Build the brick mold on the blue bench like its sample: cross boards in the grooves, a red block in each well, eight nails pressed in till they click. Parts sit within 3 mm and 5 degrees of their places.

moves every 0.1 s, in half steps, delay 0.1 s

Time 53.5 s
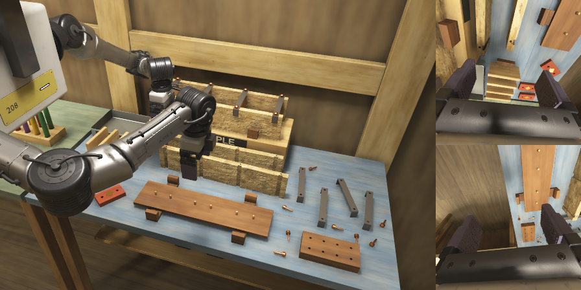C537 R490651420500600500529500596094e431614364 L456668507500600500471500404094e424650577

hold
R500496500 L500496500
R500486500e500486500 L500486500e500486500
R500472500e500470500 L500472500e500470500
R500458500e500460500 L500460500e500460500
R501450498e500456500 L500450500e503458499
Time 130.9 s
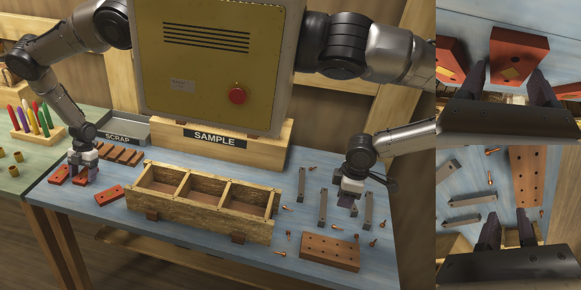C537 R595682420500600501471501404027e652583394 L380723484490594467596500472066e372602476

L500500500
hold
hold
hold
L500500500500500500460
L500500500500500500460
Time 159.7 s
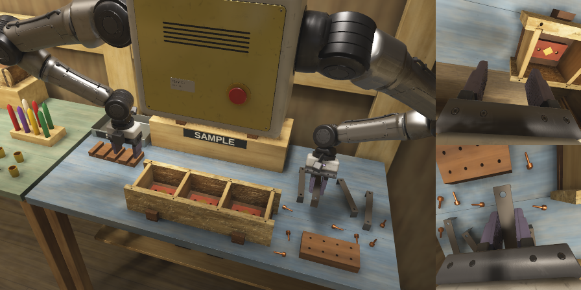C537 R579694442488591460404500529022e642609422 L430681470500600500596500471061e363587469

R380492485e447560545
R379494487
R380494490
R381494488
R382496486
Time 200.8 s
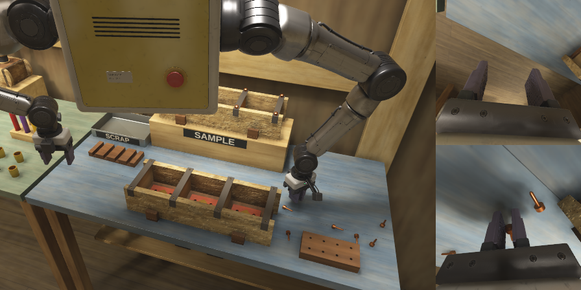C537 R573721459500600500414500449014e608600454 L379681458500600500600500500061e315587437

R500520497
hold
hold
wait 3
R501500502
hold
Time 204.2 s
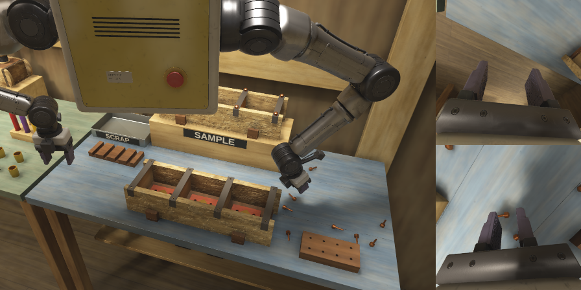C537 R576706461543586528555500417027e606603457 L378681458500600500600500500061e315587437

R497488508518434487500e504500478
R495488507521432487500e507498472
R494490508520432490500e507494475
R492490507520434493500e509490476
R492488507523434496500e509486476
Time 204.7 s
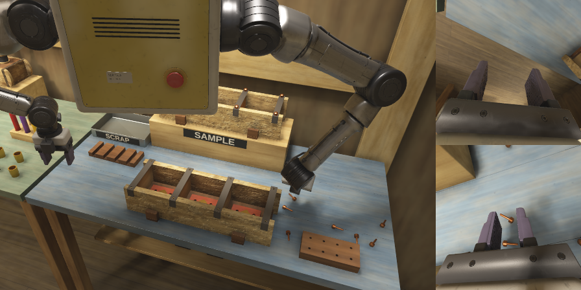C537 R574703463524573564594500465027e607603450 L378681458500600500600500500061e315587437

R490488504523434499500e508486482
R489492502523432501500e507490483
R489502502522432504500
R489522499519440507500
R490546501514452507500
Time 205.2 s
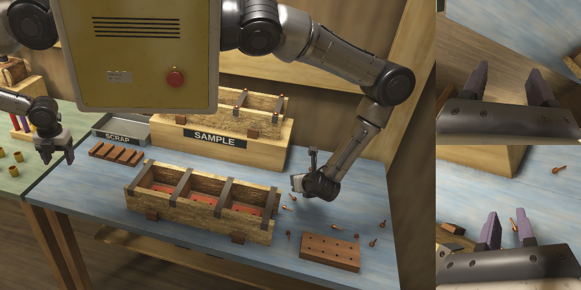C537 R572701464478557579596499527027e609600446 L379681458500600500600500500061e315587437

R490554501510468505500
R494542500
R499524498501496502500
R501510502500500500500
R501502502
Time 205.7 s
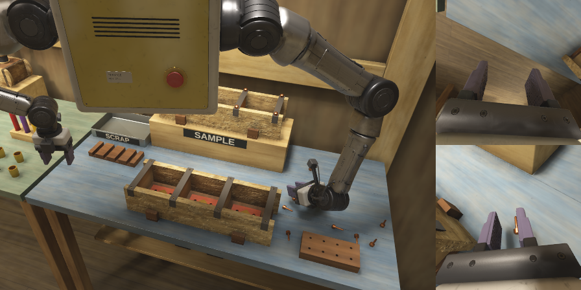C537 R570712464456550575586500551027e603610448 L378681458500600500600500500061e315587437

hold
hold
R501500502500508500500
R501500502500520500500
R503500500500530500500
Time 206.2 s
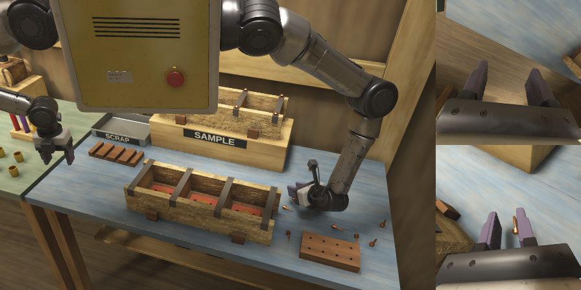C537 R571712464460550577588500547027e603611448 L379681458500600500600500500061e315587437

R506500500500536500500
R504500502500530500500
R503502500500520500500
hold
hold
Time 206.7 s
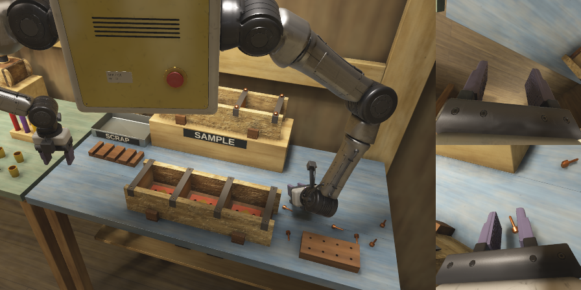C537 R572713464480550584597500523027e602613445 L378681458500600500600500500061e315587437

hold
R501500502500490500500
R501500502500480500500
R503500503500468500500
R503506503499462498500e502494520
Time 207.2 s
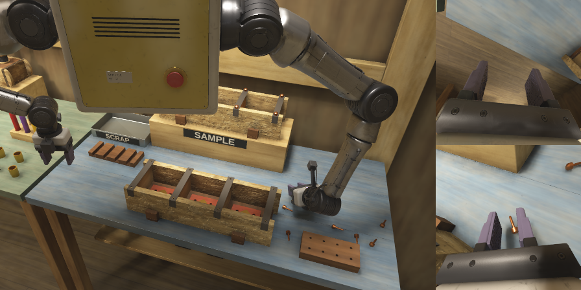C537 R572713465471550582594500533027e603612445 L379681458500600500600500500061e315587437

R504522502499470498500
R501538502500484500500
R497538497
R497530500500500500473
R501516502
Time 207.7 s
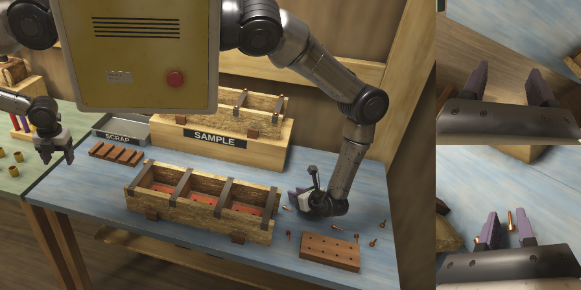C537 R572720465457550575587500550027e600616448 L378681458500600500600500500061e315587437

hold
hold
hold
hold
R500498500
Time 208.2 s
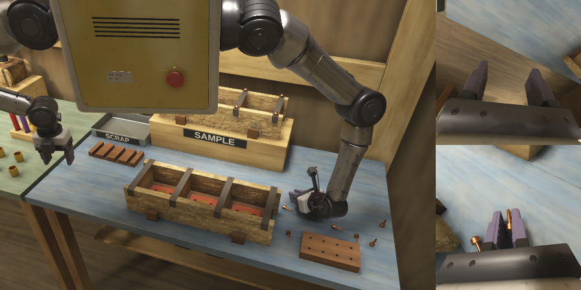C537 R572721465457550575587499550013e598618448 L379681458500600500600500500061e315587437

R500484500
R500466500
R500434500
R500408500
R493394498497506500500
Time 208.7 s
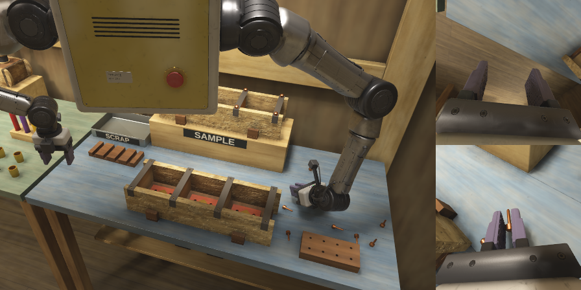C537 R572711465458551575587499549013e603611448 L378681458500600500600500500061e315587437

R480394496492514497500e544402483
R460412490483530493500
R441436485474546491500
R428466478466554492500
R425488475463556495500
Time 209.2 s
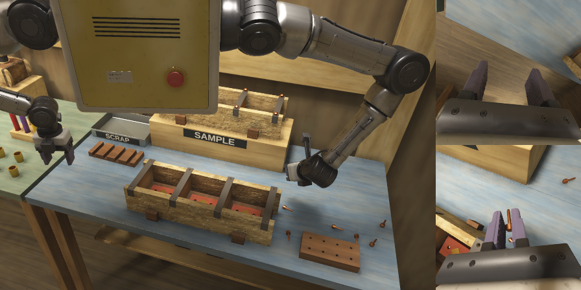C537 R562688462482565574597500524013e613590443 L379681458500600500600500500061e315587437

R424502474463556498500
R424506471462558502500
R424506471461556505500e460578530
R421504471463556509500
R420504472464558513500
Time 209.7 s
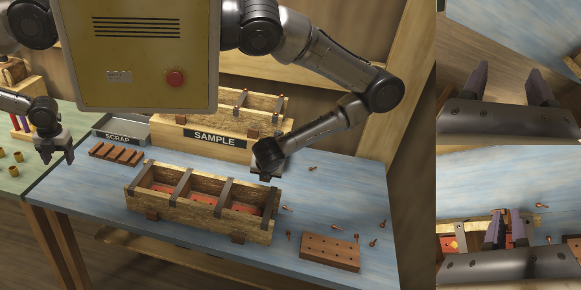C537 R542688455514587548596500472013e606606448 L379681458500600500600500500061e315587437

R420504469466558516500
R418504471469556519500
R415502470470556524500
R414502472474556528500
R414502475477556531500
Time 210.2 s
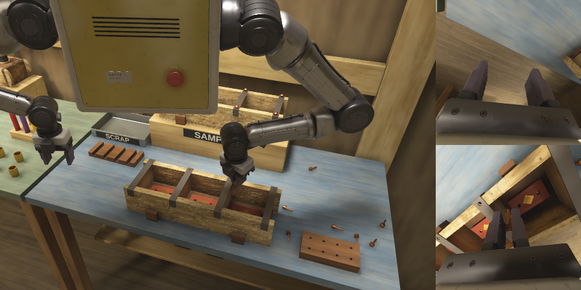C537 R519689447512599511567500426013e593624451 L378681458500600500600500500061e315587437

R412500476480556531500
R411500477484558533500e470532478
R411500477489558536500e475528469
R412498479492556539500
R411498480496556538500
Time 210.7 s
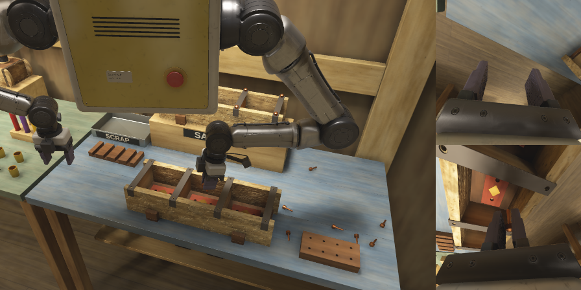C537 R495689441482598497519500402013e585633445 L378681458500600500600500500061e315587437

R413500483500554537500
R423504485503550534500
R438506488505540527500
R458510492506528519500
R476512497504516510500
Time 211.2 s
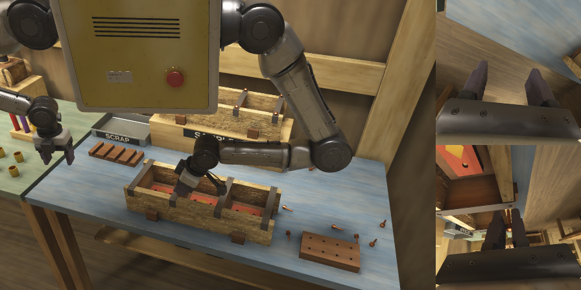C537 R474690436455588512475500403013e577640428 L379681458500600500600500500061e315587437

R492508499501506504500
hold
hold
R500506500
R501512502501500502500
R501514502
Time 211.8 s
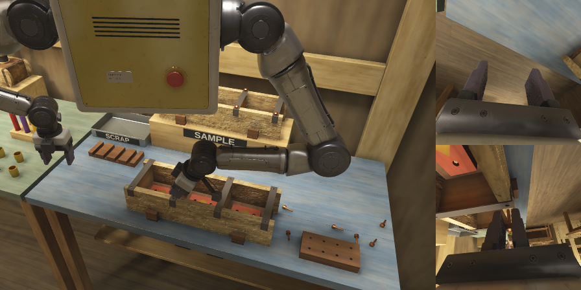C537 R472692436453587515470500404013e575641424 L379681458500600500600500500061e315587437

R502512499
R500514500
R500514500
R500512500
R500510500
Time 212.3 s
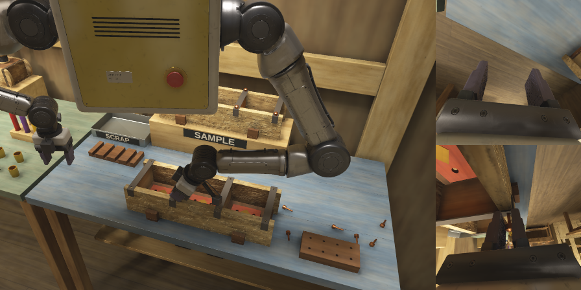C537 R472695436452586515470500405013e575641424 L378681458500600500600500500061e315587437

hold
hold
hold
R500502500500500500511
hold
hold
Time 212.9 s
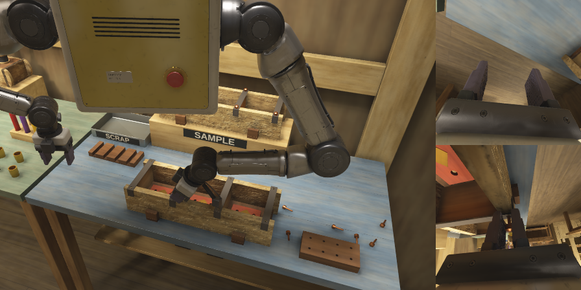C537 R472696436452586515470500405013e575641424 L379681458500600500600500500061e315587437

hold
hold
hold
R500490500
R500474500
R498466501498500491500
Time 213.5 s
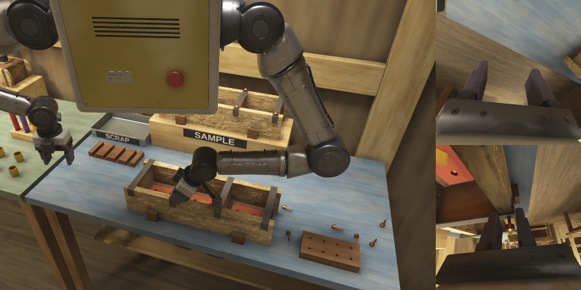C537 R472696436452586515470500405024e575641424 L378681458500600500600500500061e315587437

R496466501494500478500
R491476502490500464476e445534511
R491490502484500448500
R490498504482500444500
R491502502486500454500
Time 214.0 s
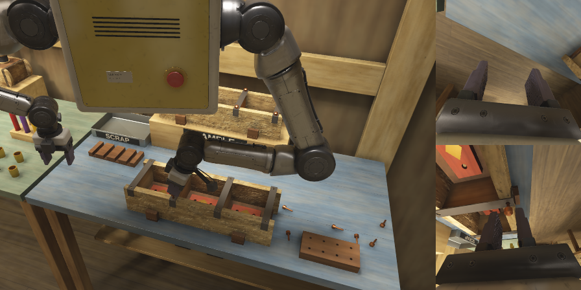C537 R471689437476597508470500405024e564647425 L379681458500600500600500500061e315587437

R496510501491500468500
R500520500494500484500
R500526500
R501524502
R501522502
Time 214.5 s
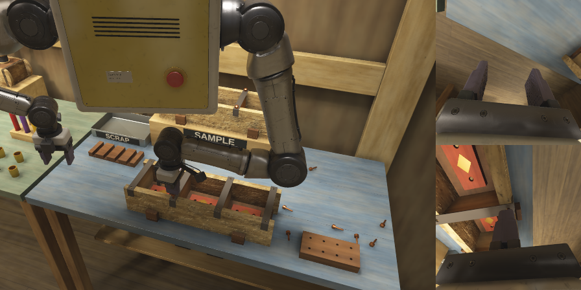C537 R470693437500600500470500404000e551652426 L379681458500600500600500500061e315587437

R500524500
R502528499
R500526500
R501524502
hold
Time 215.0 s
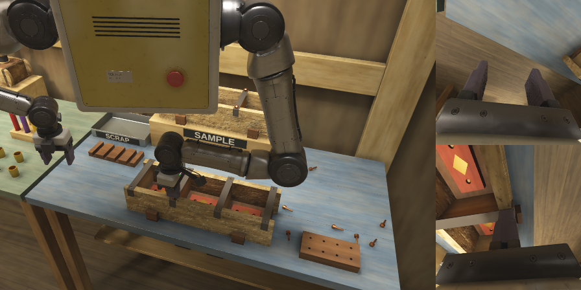C537 R470696437500600500470500404000e551652426 L379681458500600500600500500061e315587437

hold
R503510500
R508494501500500497500
R534478499499502493500
R565468496496502490500
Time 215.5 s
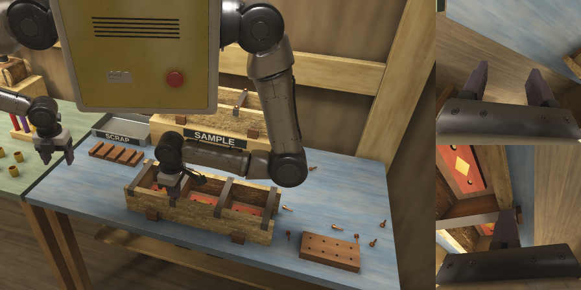C537 R471695437501600500470500405000e551652426 L378681458500600500600500500061e315588437

R594476495495504486500e571472502
R611488496495504483527
R616498496494504481500
R617502493494504481500
R617502493494504481500
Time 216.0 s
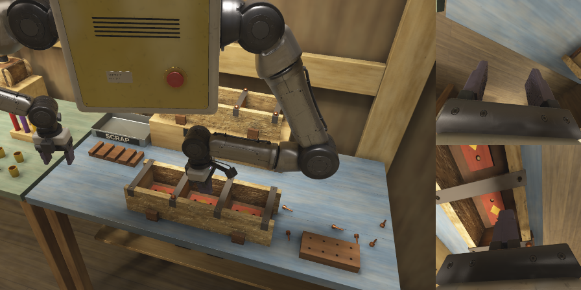C537 R499691436516599495467500406000e570644426 L379681458500600500600500500061e315587437

R618502495493504480500
R618502495491504481500
R617504493493504483500
R617504493494502481500
R617502493493502480500
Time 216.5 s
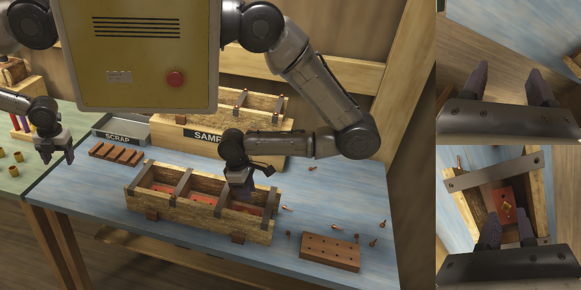C537 R531691434532594488464500407027e591627426 L379681458500600500600500500061e315587437

R615502495491504481500
R615502495493504483500
R617500493493504483500
R618500495491504481500
R616502496491504481500
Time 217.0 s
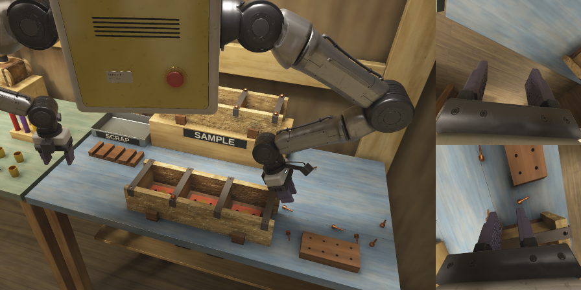C537 R563692432547586480461500408027e606607429 L379681458500600500600500500061e315587437

R614502496493504483500
R614508493493504483500
R611520493493502483500
R598542494494502484500
R581562495494502487500
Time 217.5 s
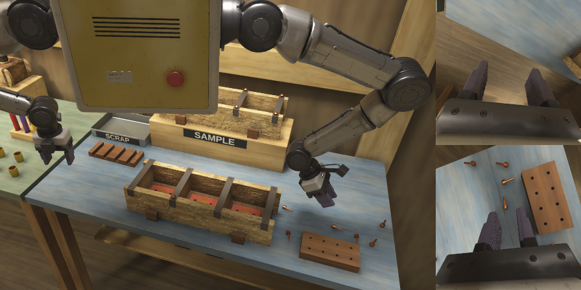C537 R594695431560575472458500409027e612594431 L379681458500600500600500500061e315587437

R551574498495502491500e480550502
R524574500
R507556502
R500534500
R500516500
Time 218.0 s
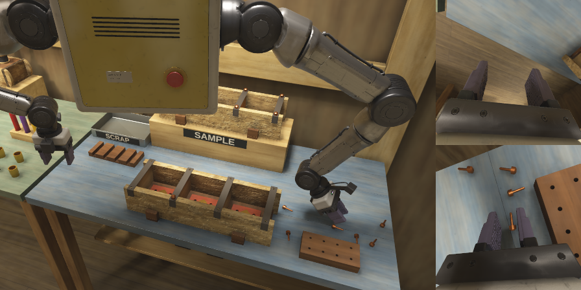C537 R604712431564571469457500410027e607605431 L378681458500600500600500500061e315587437

hold
hold
R500508500
R500520500
R498532501
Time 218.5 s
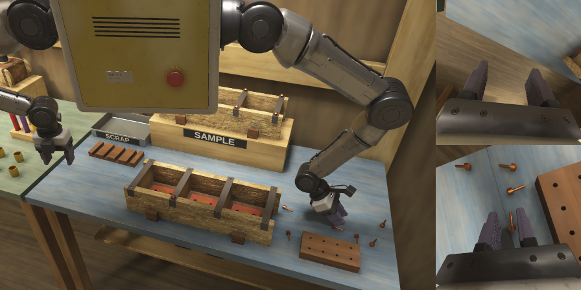C537 R604714431564571470457500410027e606607431 L379681458500600500600500500061e315587437

R498538501
R498530501
R498518501500500500473
R500508500
R500504500
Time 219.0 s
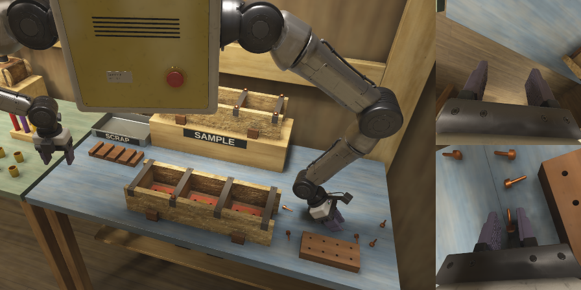C537 R604722431564571469457500410026e602613430 L379681458500600500600500500061e315587437

hold
hold
hold
R500498500
R500484500
R500466500
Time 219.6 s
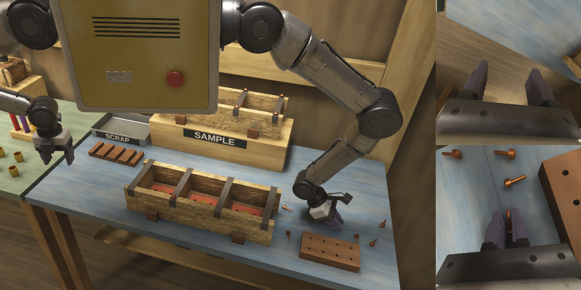C537 R603722431564571470457500410014e602614430 L378681458500600500600500500061e315587437

R497436500500502500500
R487412498503506503500
R469406495508514512500
R444414491511522522500
R416434489519532531500
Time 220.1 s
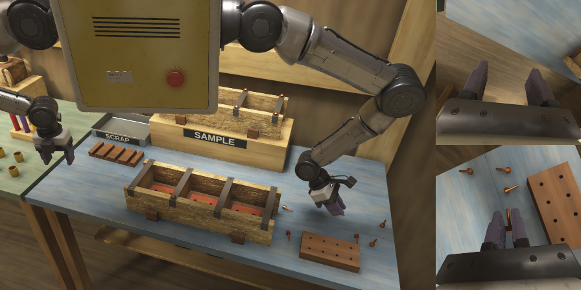C537 R598702430557576468450501413014e610598431 L379681458500600500600500500061e315587437

R396458488526540536500
R384476490532544536500
R383488491534546536500
R383492491539546535500
R384492492542546532500
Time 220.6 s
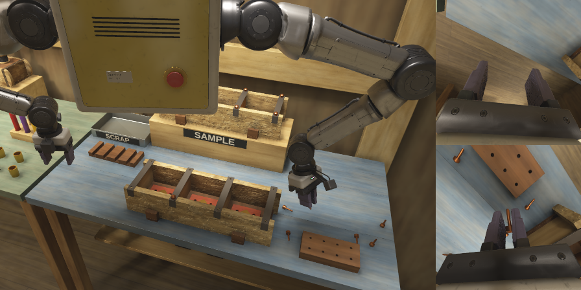C537 R570693428519596478422501438014e614586431 L378681458500600500600500500061e315587437

R384492495545546527500
R384492495547546523500
R387490496547544517500
R390488496549544513500e453572413
R393488496550546509500
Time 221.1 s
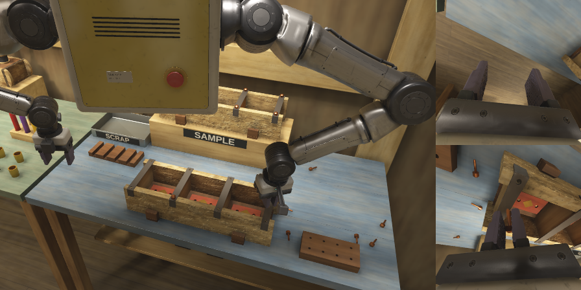C537 R540690426497598518403501476014e609596418 L379681458500600500600500500061e315587437

R394488497551546506500
R397488495551544500500
R403494495550544496500
R415506495543538494500e378564418
R432516498534530494500e394554449
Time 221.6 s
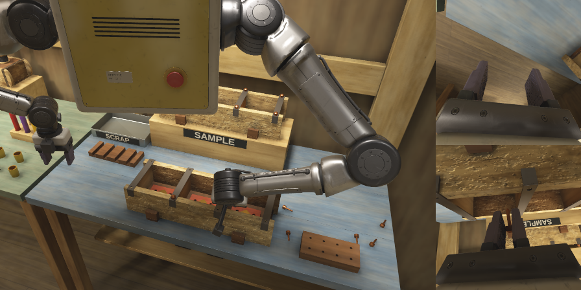C537 R512688425512580559402501519014e584616388 L378681458500600500600500500061e315587437

R459520502522516494500
R483520499509506498500
R497514500
R500506500500500500500
hold
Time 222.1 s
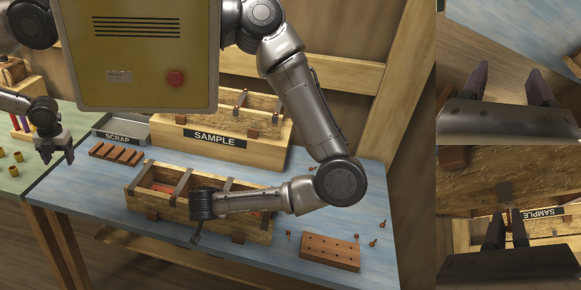C537 R504692425521571568405500530014e568625381 L379681458500600500600500500061e315587437

hold
R503504500
R503510500
R500514500
R500514500
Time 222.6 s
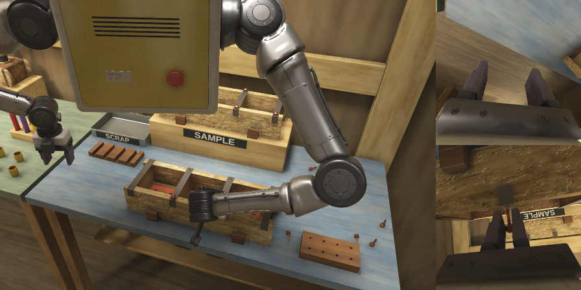C537 R505694425521571568405500530014e568625381 L379681458500600500600500500061e315587437

R500512500
R500512500
R500512500
R500510500
hold
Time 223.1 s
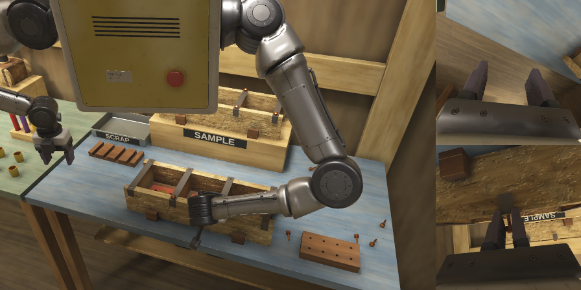C537 R504697425521570568405500530014e566627382 L379681458500600500600500500061e315587437

hold
hold
R500504500498500501510
hold
hold
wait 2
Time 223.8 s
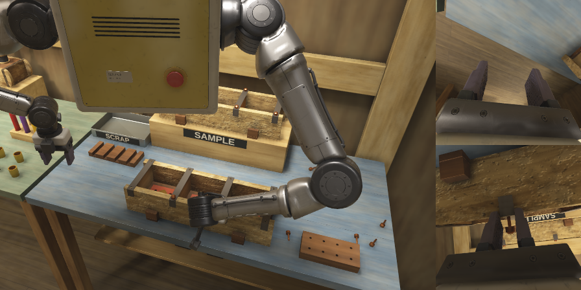C537 R504697425521570568405500530024e566627382 L378681458500600500600500500061e315587437

hold
R500492500
R500478500
R502466499494500502500
R501462502486500505500
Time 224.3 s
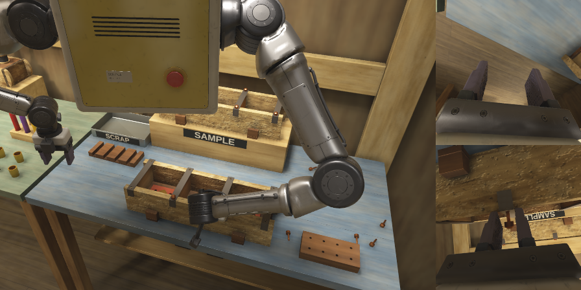C537 R504694425521571567405500530024e567626382 L378681458500600500600500500061e315587437

R501470504470500508476
R502486506454500514500e529494517
R502496506444500518500e532502530
R502496506439500519500
R500494503442500519500
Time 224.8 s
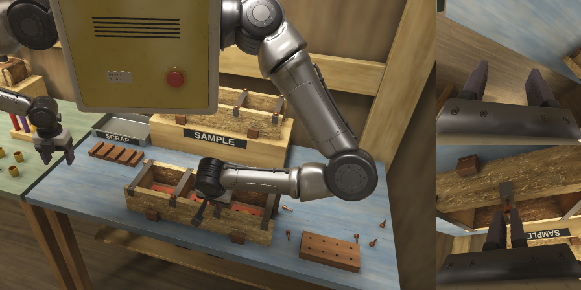C537 R505689426511593535405500530006e574623384 L379681458500600500600500500061e315587437

R498496501449500515500
R500502500462500512500e512516535
R500514500477500507500
R500520500488500505500
R499522498496502501500
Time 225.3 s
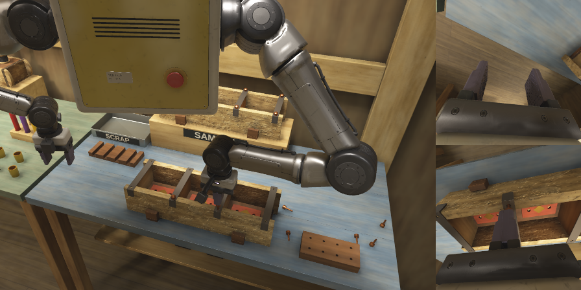C537 R505690426500600501404500529000e578626393 L379681458500600500600500500061e315587437

R500522497
R500520500
R501522502
R500524500
R500528500
